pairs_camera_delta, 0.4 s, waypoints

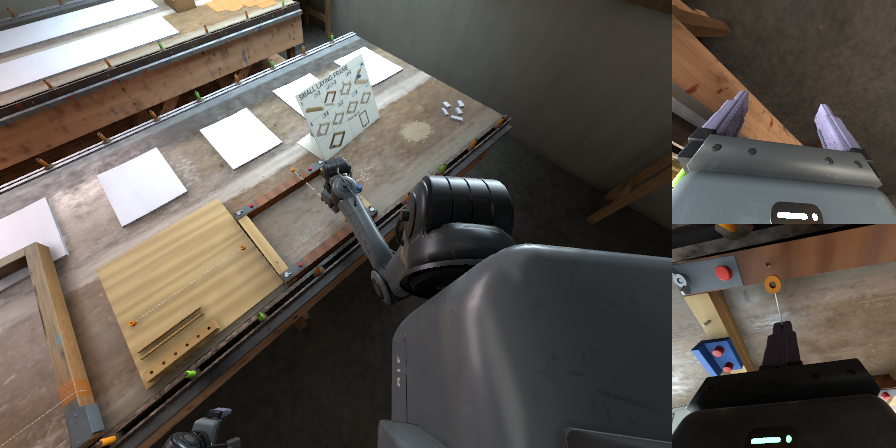R -1 -58 941, 0 50 87, -74 59 -34, 1. L -316 569 678, 0 50 87, -12 86 -49, 94. Base. Head -83 60. Camera 1654, 0 -50 -87

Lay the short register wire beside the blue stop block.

R: position x=+9 y=+5 z=+10 rotation rx=+0.0 ry=+1.0 rz=+1.8 grip=-1 | L: position x=-1 y=+0 z=+0 rotation rx=+0.0 ry=+0.0 rz=+0.0 | base forward=+0 left=+0 turn_left=+0.0
